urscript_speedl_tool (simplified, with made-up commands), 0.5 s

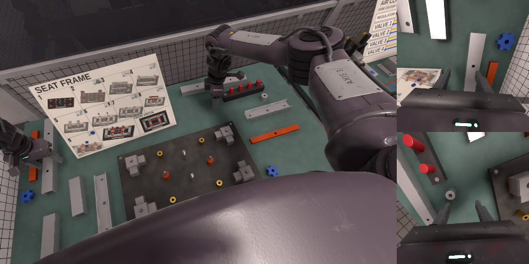R 69 651 533, -1 100 0, 6 0 -100, 59. L -539 661 249, 0 100 0, -94 0 -34, 59. Base. Head -20 60. Camera 707, 0 87 50, 100 0 0

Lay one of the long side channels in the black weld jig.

right: speedl(in_tool([-0.001, -0.001, 0.000, 0.00, 0.00, 0.00]), a=5)
right: rq_move(117)
left: speedl(in_tool([-0.064, 0.054, 0.001, 0.00, -0.01, -0.02]), a=5)
left: rq_move(117)
set_base([0.000, 0.000, 0.000])
set_head([0.00, 0.00])
